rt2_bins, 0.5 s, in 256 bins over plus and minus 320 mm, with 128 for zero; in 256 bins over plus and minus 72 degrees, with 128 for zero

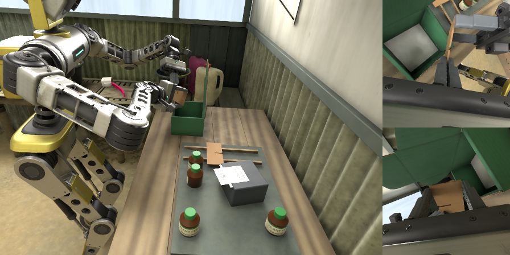R 462 71 168, 70 62 -35, -28 -22 -94, 59. L 436 149 183, 8 -66 -74, -80 -49 35, 2. Base. Camera 403 -837 581, 10 85 -52, 100 -8 5

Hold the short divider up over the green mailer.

0 124 125 130 128 128 128 69 128 128 128 128 128 128 255 128 128 128
